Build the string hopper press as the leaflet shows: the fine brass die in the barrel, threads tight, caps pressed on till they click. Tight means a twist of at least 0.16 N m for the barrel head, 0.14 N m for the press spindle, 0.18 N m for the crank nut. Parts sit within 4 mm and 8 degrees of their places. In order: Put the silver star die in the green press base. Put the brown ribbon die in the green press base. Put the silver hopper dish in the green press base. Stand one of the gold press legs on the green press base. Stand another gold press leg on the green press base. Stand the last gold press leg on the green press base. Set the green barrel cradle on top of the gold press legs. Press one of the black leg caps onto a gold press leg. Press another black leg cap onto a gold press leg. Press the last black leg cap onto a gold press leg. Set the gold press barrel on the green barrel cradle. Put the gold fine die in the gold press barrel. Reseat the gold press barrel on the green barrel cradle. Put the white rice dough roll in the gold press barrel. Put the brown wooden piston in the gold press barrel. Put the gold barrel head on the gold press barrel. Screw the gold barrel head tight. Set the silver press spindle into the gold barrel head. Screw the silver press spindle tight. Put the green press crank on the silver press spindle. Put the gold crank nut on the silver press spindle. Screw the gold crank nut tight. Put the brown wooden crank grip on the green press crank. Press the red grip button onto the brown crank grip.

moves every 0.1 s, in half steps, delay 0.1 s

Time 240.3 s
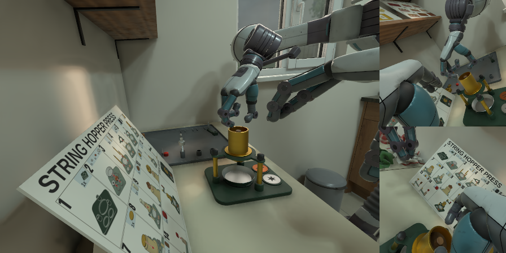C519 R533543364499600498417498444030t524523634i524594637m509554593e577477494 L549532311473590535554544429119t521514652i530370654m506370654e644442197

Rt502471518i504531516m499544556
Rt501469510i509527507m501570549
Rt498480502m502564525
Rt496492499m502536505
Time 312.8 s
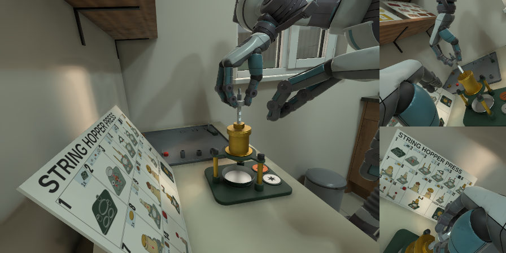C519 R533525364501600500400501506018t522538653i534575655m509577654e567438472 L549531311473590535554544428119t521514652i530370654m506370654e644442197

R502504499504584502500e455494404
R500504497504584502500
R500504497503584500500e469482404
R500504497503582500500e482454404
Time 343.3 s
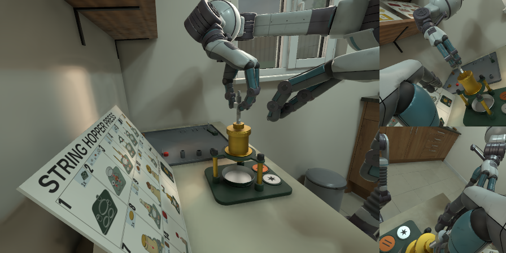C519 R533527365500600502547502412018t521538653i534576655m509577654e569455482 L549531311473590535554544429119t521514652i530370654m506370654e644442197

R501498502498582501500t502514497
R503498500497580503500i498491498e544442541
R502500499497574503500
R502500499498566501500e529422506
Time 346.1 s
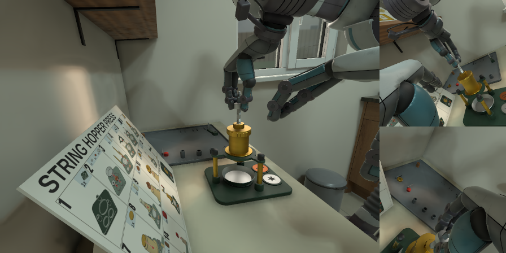C519 R532527364500600501467499594018t521538653i534576655m509577655e558428439 L549531311473590535554544428119t521514652i530370654m506370654e644442197

hold
R502500499500498500500t501508498i499495498m500496498
R502500499500492500500t500501500i500499500m500499500
R502500499500476500500t500499500i500501500m500501500
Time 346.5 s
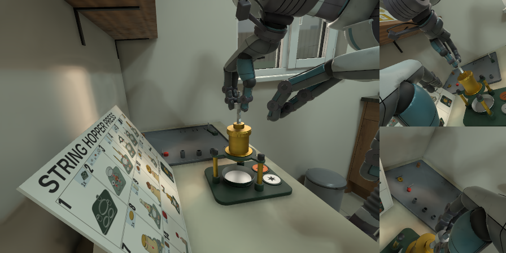C519 R533527364500600501465499594019t521538653i534577655m509578655e559428440 L549531311473590535554544429119t521514652i530370654m506370654e644442197

R502500499502458499500e508490522
R502502499500438500500t500499500i500501500m500501500e516482536
R502500499500422500500t500499500m500501500
R503498500500414500500t500495500i500504500m500505500e526490573
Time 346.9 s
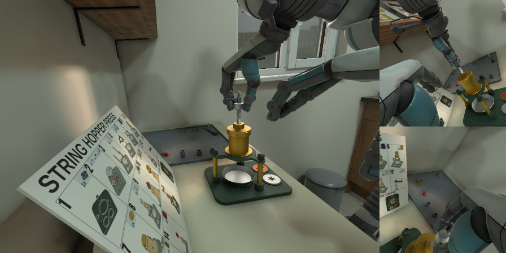C519 R533528364500600502430499571023t521536653i534579656m509580655e561425447 L549531311473590535554544429119t521514652i530370654m506370654e644442197

R503498503500412500500i499506499m500505499e531496584
R503500503497412500500t500498500i499506499e538498595
R500500503497414500500i499502499m500501499
R500498503497414500500i500499500m500499500e543516601
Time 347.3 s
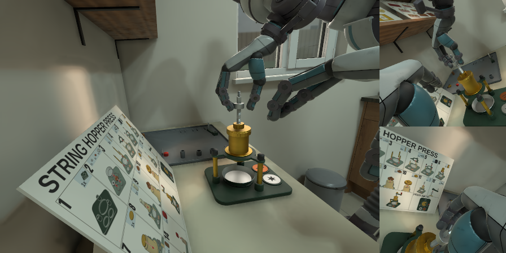C519 R533528364500600502401500516031t521533653i533585655m509584654e568425464 L549531311473590535554545429119t521514652i530370654m506370654e644442197

R500498503497414500500
R501498504497412500500e548518591
R498500504497414500500
R497498503497420497500e537506558
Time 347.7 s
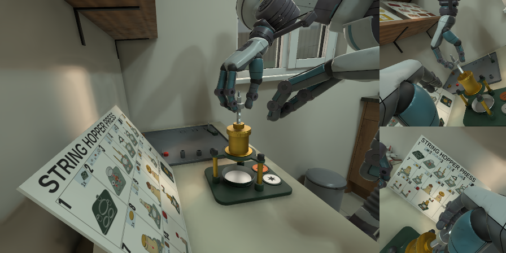C519 R533528364499600503411501455030t521533654i534583655m509583654e577428481 L549531311473590535554545429119t521514652i530370654m506370654e644442197

R497500503497428497500
R496498501496436498500e518516532
R497502500497442497500e507530526
R496500501497448497500
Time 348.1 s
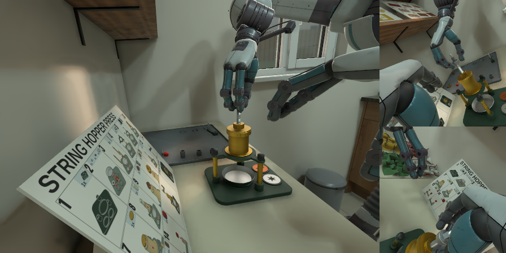C519 R533528364500600502442502419030t521533654i534583655m509583654e580430487 L549531310473590535554544429119t521514652i530370654m506370654e644442197

R496498501497452500500
R498498501499452498500
R498500501500450497500
R496500501500446497500
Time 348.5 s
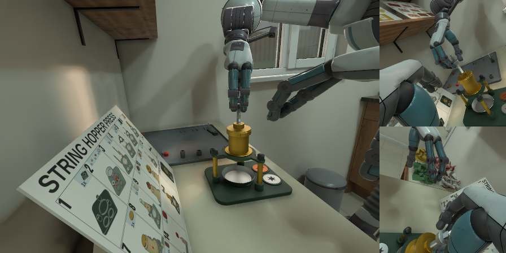C519 R533527365499600502475502403029t521533654i534583655m509583654e579438490 L549531311473590535554544428119t521514652i530370654m506370654e644442197

R496502501500440497500e476568497
R498502501500430497500
R498500501500420497500e461560468
R499500498500416497500
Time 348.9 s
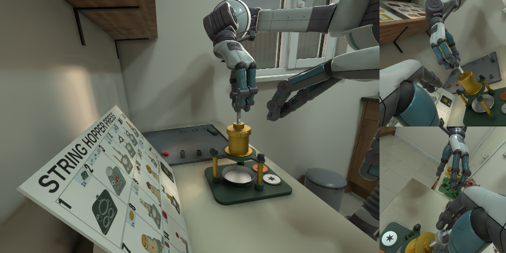C519 R533528365499600501524501403029t521533654i534583655m509583654e573452487 L549531311473590535554544428119t521514652i530370654m506370654e644442197

R499498496502418496500e452534439
R500502497502434496500
R499500496503452497500
R500502500503472497500
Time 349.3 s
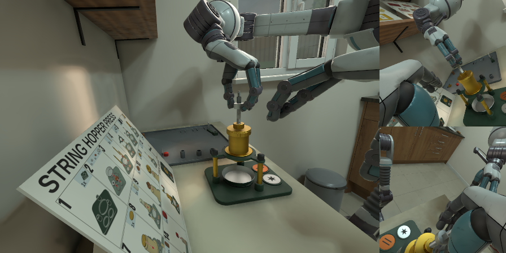C519 R532528364500600500566500425029t521533654i534583655m509583654e566458477 L549531310473590535554544428119t521514652i530370654m506370654e644442197

hold
hold
hold
Rt500502500i500498500m500499500
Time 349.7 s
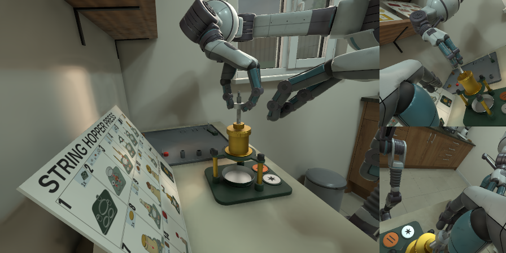C519 R533528365500600501570500429029t521533654i534583655m509583654e565458476 L549531311473590535554544428119t521514652i530370654m506370654e644442197

R500500500500502500500t500506500i500494500m500495500
R500500500500504500500
Rt500505500i500494500m500495500
R500500500500504500500t500500499i500499500m500498500
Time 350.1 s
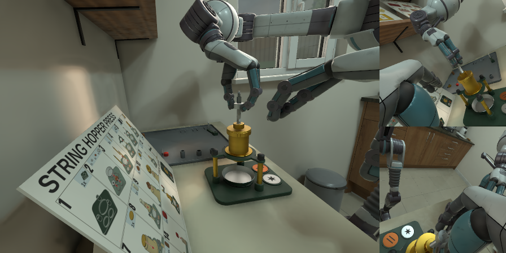C519 R533528365500600501569500427021t521537654i534578655m509579655e565458476 L549531311473590535554544429119t521514652i530370654m506370654e644442197

R500500500500506500500t501506498i500497499m500498499
R500500500500520500500t501512497i499495498m500496498e512488516
R498500501500538500500t502516496i499493498m500494497
R500498503500560503500e534476548
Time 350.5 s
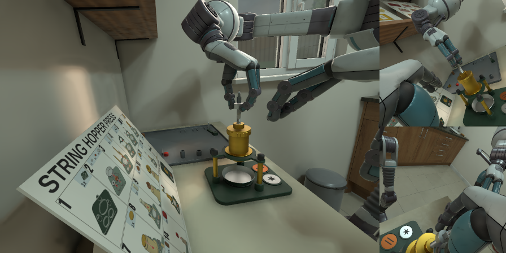C519 R532528365501600502557501418019t521538653i534577655m509579654e567457479 L549531311473590535554544429119t521514652i530370654m506370654e644442197

R501500502498576501500i499493498m499493498
R503498500497582503500e547456554
R503498500497580503500
R502498499497574503500e537428521
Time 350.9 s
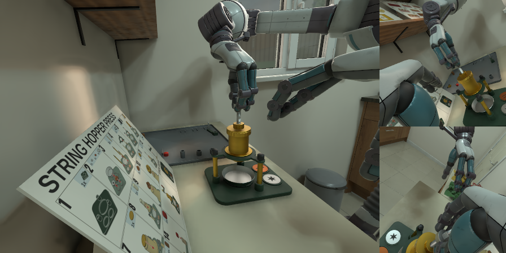C519 R533528365500600502505502400018t521539653i534577655m509578655e576448489 L549531311473590535554545428119t521514652i530370654m506370654e644442197

R502498499498566501500
R502498499498558501500
R502498499498552501500
R502498499498550501500e510464494
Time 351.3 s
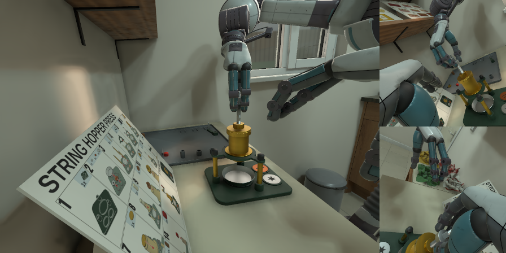C519 R533528365501600501462501408018t521538653i534577655m509578655e580434489 L549531311473590535554544429119t521514652i530370654m506370654e644442197

R502500499500550503500e504492502
R502500499501552502500e494526505
R500500500501558502500
R500500500501566502500
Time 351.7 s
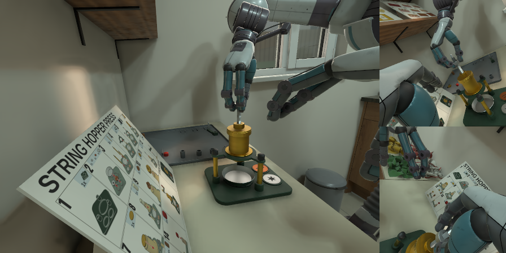C519 R533528365501600501430501429018t521539653i534577655m508578655e580436489 L549531311473590535554544428119t521514652i530370654m506370654e644442197

R502500499501574502500
R502500496501580502500
R500500497503586503500e454490429
R500500497503588503500
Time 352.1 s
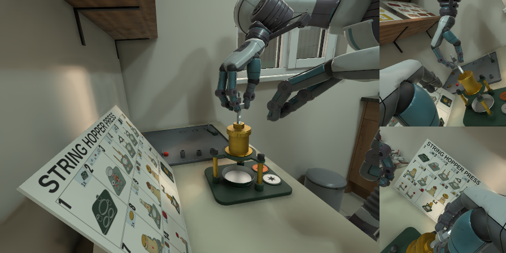C519 R533528364501600500403501477018t521539653i534577655m508578655e573436480 L549531311473590535554544428119t521514652i530370654m506370654e644442197

R500500497503588503500e450482406
R500500497503586500500e453482401
R500500497503586500500e457480397
R500500497503588500500e463478394
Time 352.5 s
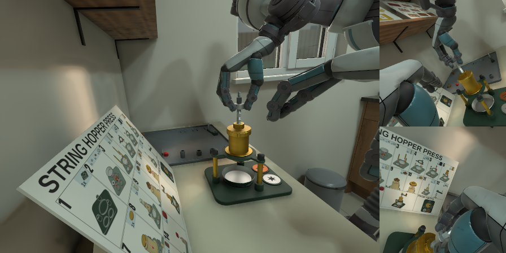C519 R533528364500600499408501539018t521539653i534577655m508578655e564433462 L549531311473590535554544428119t521514652i530370654m506370654e644442197

R500500497504588499500
R500500497504586499500e469508416
R499500498504582499500e478496423
R499500498503566500500e492472433
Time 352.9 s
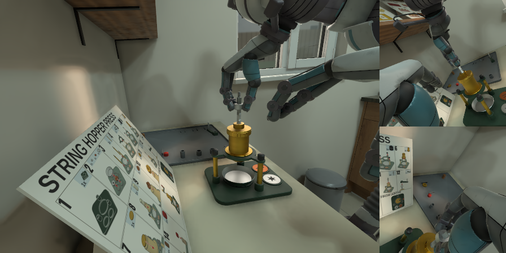C519 R533528364500600500447500585018t521539653i534577655m508578655e558432446 L549531311473590535554544428119t521514652i530370654m506370654e644442197

R500500500502548499500e501464446
R500500500502526499500
hold
hold
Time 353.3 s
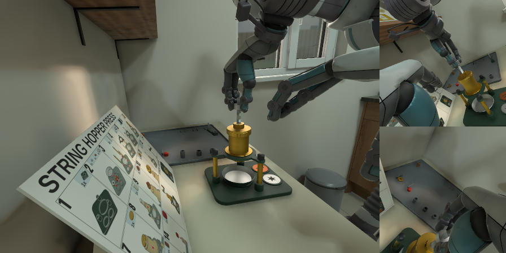C519 R533528364500600501467499595018t521539653i534577655m508578655e558428439 L549531310473590535554544429119t521514652i530370654m506370654e644442197

R500500500502498499500t502510498i499494499m500495498
R502500499502492499500t501504499i500498499m500498499
R502500499500476500500t500499500i500501500m500501500e506490510
R503500500500456500500
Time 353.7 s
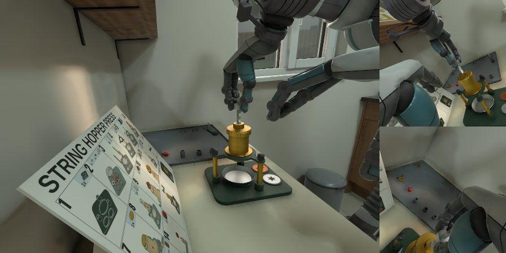C519 R533528364500600501460499592020t522538653i535578655m508579655e559427440 L549531311473590535554544429119t521514652i530370654m506370654e644442197

R503500500500436500500t499499500i500501500m500501500
R503500500500422500500t499499500m500501500e522484558
R501498502500414500500t499497500i500502500m500503500
R501498502500412500500t500496500i500504500m500504500e531492581
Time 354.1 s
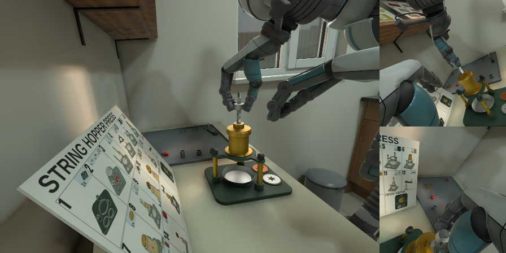C519 R533528364500600502419499559023t521536653i535579655m508581655e563424450 L549531311473590535554545429119t521514652i530370654m506370654e644442197

R501500502499412498500t500497500m500504500e535502592
R501498502497414500500m500501500e540506598
R501500504497414500500i499500500
R501498504497412500500e546520598
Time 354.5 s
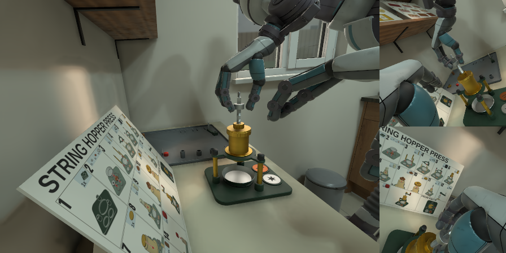C519 R533528364500600502400500500029t521534653i534583655m508584655e570425468 L549531311473590535554545429119t521514652i530370654m506370654e644442197

R500500506499412498500e547518590
R498498504496414498500m501500500e546512577
R497498503496420498500
R498500501497428497500
